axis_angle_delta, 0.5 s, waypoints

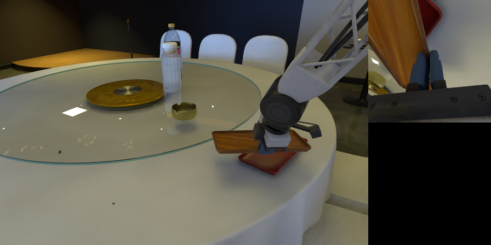R 687 122 109, 38 -7 -92, -90 18 -39, 6. Camera 143 469 490, 88 -18 -44, -21 -98 -3

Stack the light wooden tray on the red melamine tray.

position: 4.2 -11.5 -0.7; rotation: -0.01 -0.04 1.00 32.5; gripper: 0.0
